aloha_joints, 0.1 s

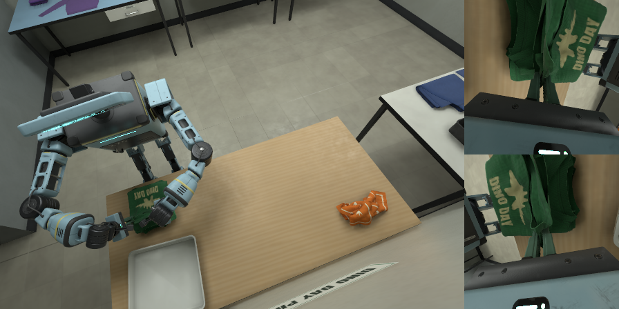R joints 111 24 -85 78 -68 95 -33, 498 -81 129, -43 22 -88, 90 2 -43, 7. L joints 107 20 -78 74 -74 101 -35, 503 78 125, -44 -18 -88, -90 7 43, 8. Torso joints 394. Base. Camera 899 366 1131, -48 11 -87, 34 94 -7
[1.862, 0.357, -1.365, 1.296, -1.295, 1.766, -0.614, 0.08, 1.933, 0.412, -1.477, 1.357, -1.193, 1.661, -0.576, 0.06, 0.394, 0.000, 0.000, 0.000]

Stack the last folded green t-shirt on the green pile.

[1.842, 0.346, -1.377, 1.265, -1.324, 1.744, -0.648, 0.04, 1.910, 0.398, -1.487, 1.320, -1.218, 1.644, -0.609, 0.06, 0.394, 0.000, 0.000, 0.000]
